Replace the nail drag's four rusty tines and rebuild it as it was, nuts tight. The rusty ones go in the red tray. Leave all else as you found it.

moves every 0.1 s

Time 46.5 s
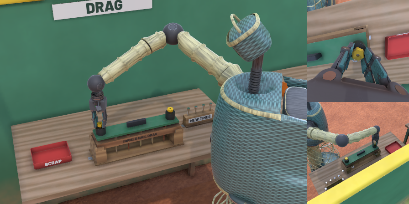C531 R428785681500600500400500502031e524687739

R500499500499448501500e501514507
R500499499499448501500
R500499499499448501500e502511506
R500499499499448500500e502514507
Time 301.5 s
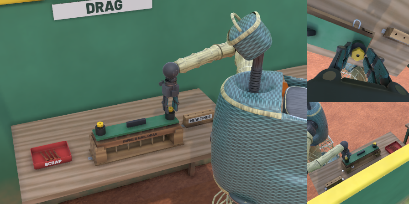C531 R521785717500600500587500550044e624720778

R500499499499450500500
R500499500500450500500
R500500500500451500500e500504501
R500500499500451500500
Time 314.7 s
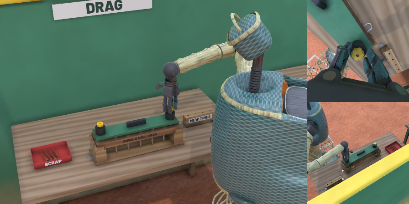C531 R521785717500600500547500588044e624720778

R500499499500451500500
R500499499500453501460
R500500499500485500460e500504501
R500500500500525500460
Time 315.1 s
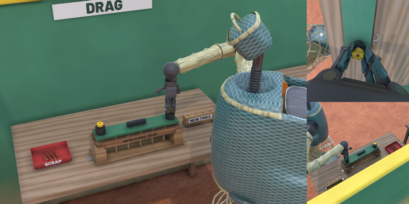C531 R521785717500600500495500600032e624721778

R500500499500545500500
R500500500500550500500
R500500500500550500500
R500500500500549500500
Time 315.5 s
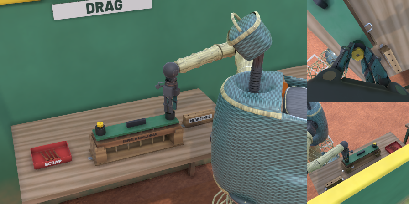C531 R521785717500600500561500579032e625721778

R500500500500550500500
R500500500500550500500
R500500500500549499500
R500500500500549499500
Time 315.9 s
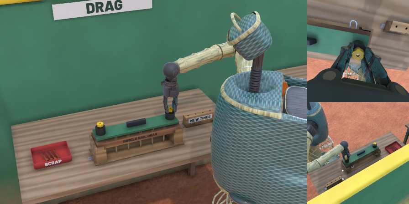C531 R521785717500600500599500515032e625720778

R500500500501549499500
R500500500501549499500e498503501
R500500500500550499500
R500500500500550499500
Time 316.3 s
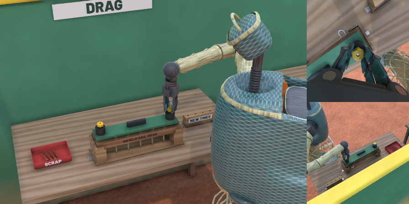C531 R521785717499600500582501443032e625721778

R500500500500549499500
R500500500500549499500
R500499499500549499500
R500499499500549499500
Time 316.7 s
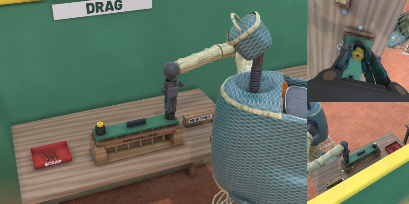C531 R521785717499600500520500402032e625721778

R500499499500549499500
R500499499500550499500
R500499499500550499500
R500499499500549499500
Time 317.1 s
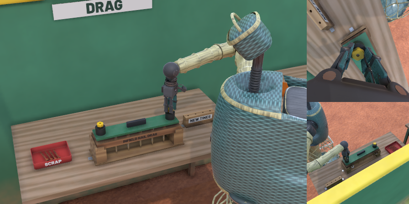C531 R521785717499600500447500415032e625720778

R500499499500549499500e499503501
R500499499500550499500
R500499499500550499500
R500499499500549499500
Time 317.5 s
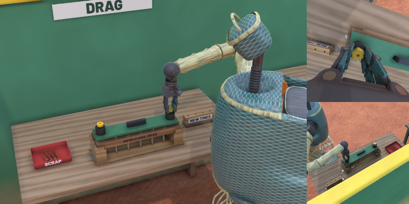C531 R521785717499600500403499475032e625721778

R500499499500549499500
R500499499500550499500
R500499499500544499500
R500499499500525499500
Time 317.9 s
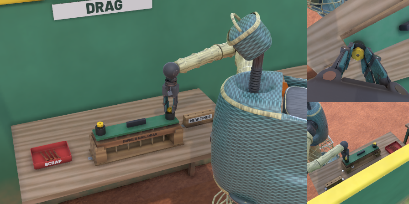C531 R521785717500600500410500544032e625720778

hold
hold
R500499499500502500516
hold
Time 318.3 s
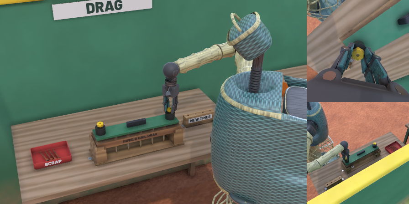C531 R521785717500600500413500549033e624720778

hold
hold
R500500500
hold
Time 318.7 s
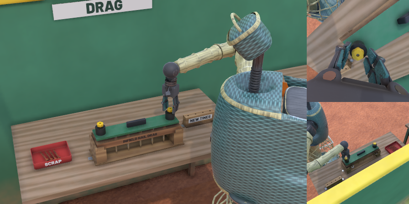C531 R521785717500600500414500550048e625720778

hold
R500490499500495500500
R497481498500488500500
R483478493500478500500e479493502
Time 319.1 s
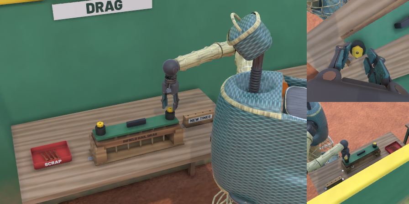C531 R520780717499600500408500539048e624719778

R467479487500470500500e456486501
R451488481500466499500
R442496477500466500500
R440500475500466501500
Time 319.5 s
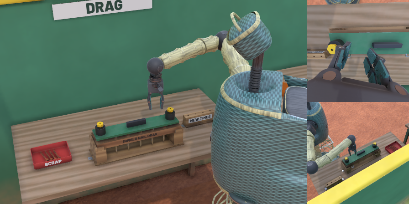C531 R498776708500600500401500488048e599712777

R440500475500465501500e432486488
R440500476500465501500e433492484
R439500476500466501500e436493481
R439500476499466501500e439494478
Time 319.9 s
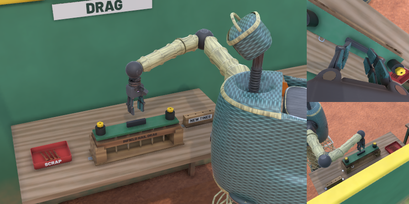C531 R471776698501600500421501439048e569707771

R439500475499465501500e442496476
R439500476500465501500e442498472
R439500476500465501500e445500470
R439500476500466502500e448501468
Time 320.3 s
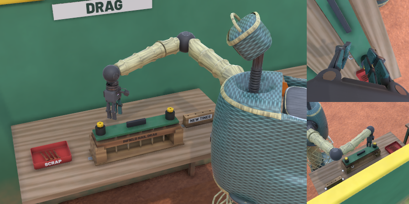C531 R444776687501600500464500407048e543705758

R443502478500467502500e454504469
R459511484500471501500e466508476
R477521492500476501500e481513487
R491522498500486502500e494512497
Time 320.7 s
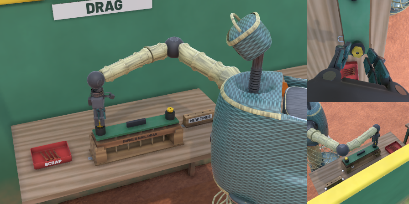C531 R428782681501600500504500400048e527709748

R498516501e498509500
R501509501
R501505500500501500460
R500502500500501500460
